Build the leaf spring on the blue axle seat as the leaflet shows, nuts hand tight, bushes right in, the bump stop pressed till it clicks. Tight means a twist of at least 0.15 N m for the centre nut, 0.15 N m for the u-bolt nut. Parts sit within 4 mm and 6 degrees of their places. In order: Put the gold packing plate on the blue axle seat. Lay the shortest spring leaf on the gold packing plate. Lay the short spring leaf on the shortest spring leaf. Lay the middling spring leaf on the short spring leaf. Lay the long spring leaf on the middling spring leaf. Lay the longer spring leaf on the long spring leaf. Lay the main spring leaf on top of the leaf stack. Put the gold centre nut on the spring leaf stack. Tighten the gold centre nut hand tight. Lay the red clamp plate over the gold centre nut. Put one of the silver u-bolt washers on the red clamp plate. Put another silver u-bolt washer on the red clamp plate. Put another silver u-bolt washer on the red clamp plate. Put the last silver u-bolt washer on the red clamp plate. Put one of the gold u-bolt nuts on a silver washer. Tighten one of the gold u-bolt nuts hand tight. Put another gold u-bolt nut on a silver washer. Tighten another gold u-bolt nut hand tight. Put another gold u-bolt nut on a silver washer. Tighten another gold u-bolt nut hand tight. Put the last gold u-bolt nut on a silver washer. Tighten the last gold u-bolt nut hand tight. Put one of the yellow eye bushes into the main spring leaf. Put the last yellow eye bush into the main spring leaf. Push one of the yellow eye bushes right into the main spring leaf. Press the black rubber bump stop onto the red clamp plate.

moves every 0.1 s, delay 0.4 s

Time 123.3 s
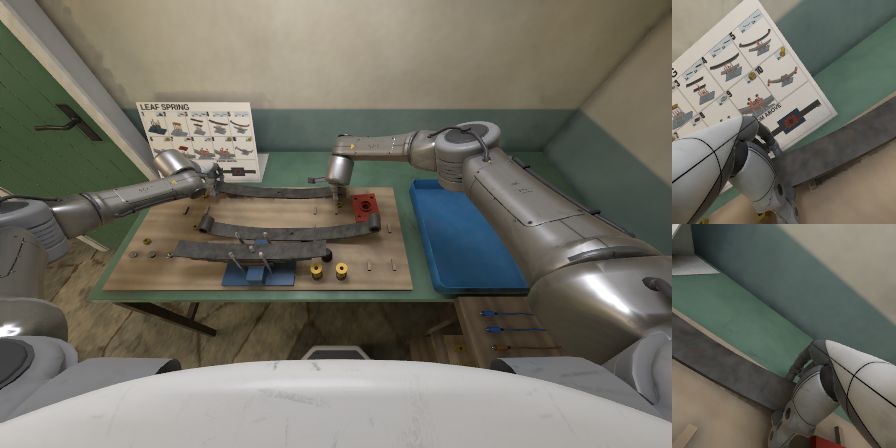C555 R499665403500600502505498600026t515521624i517581624m507547576r489544568e560569334 L387661404500600502503502400026t515479624i516419624m507453576r489456568e369578296 E500555

Rt502528491m500500497r500501497 Lt502472491i505529487m500500497r500499497
Rt502528491m500500497r500501497 Lt502472491m500500497r500499497
R501497499t502528491m500501497 L502496498t502472491m500499497r500499498
Rt502528491r500501499 L502495498t502472491r500499498
Rt502529491i505472488r500501499 Lt502472491m500499499r500498499
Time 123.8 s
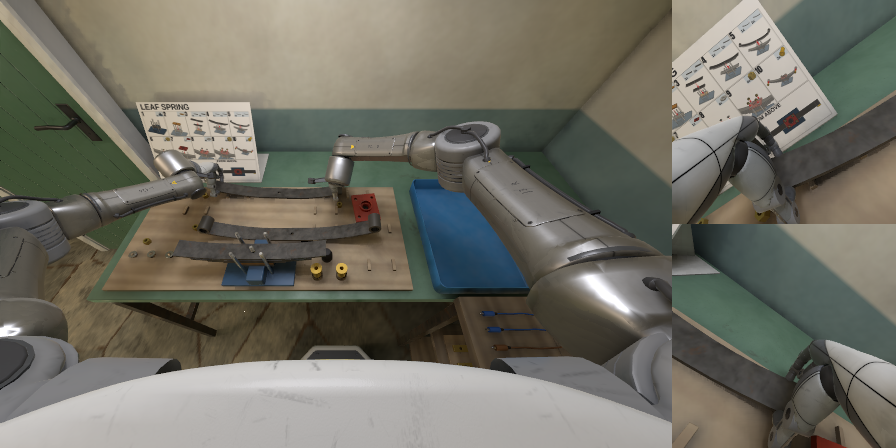C555 R499665403500600502505498600026t515521623i517580623m507547571r489545563e561569334 L387661404500600502502502400026t515479623i517420624m507453571r489456564e369579296 E500555

R501497498t502529491 Lt502472491
Rt502529491 Lt502472491
Rt502528491 Lt502472491
R501493498t502529491 L501492498t502472491
R501486497t502529491 L501486497t502472491
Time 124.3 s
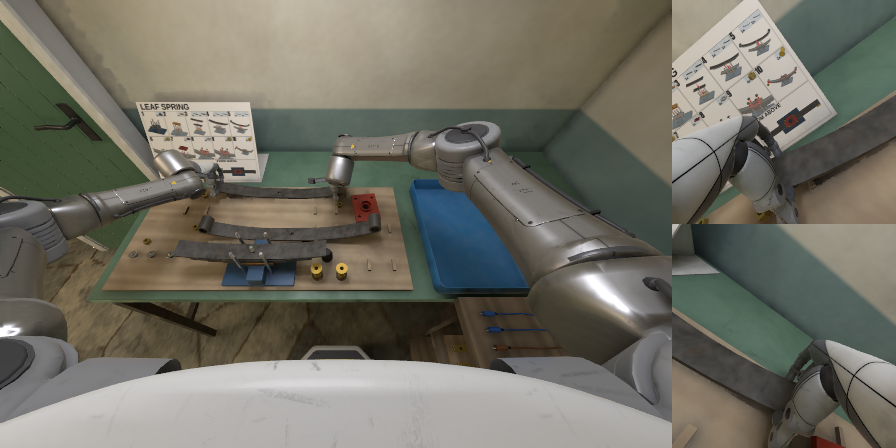C555 R499665403500600502505498600027t515521623i517580623m507548568r489546560e561569334 L387661404500600502502502400027t515479623i516420623m507452568r489453560e369578296 E500555

R501481493t502529491 L501481494t502472491
R501479488t502529491 L501479488t502472491
R500477483t502529491 L501478482t502472491
R500478480t502529491 L501479479t502472491
R500480477t502529491 L501481477t502472491
R500481476t502529491 L501482477t502472491e488486486
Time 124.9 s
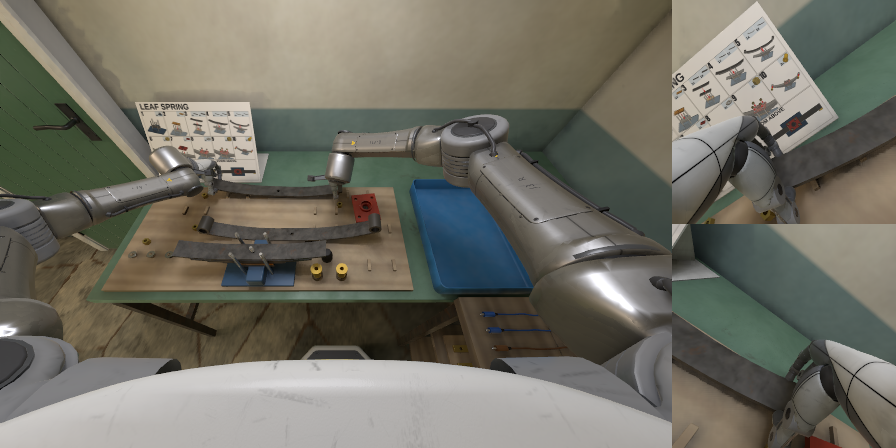C555 R499660401500600503505497600027t515521623i517580623m507548568r489546560e564565334 L387656402500600502502502400027t515479623i516420623m507452568r489453560e366575293 E500555

R500481475499500499500t502529491 L500482475t502472491e488485486
R500480473t502529490 L500482473t502472491e488485484
R500479472t502529490 L500480471t502472491e488485483
R500479471t502529490 L500480470t502472491e489485483
R499478470t502528491 L500479470500500499500t502472491e489483481
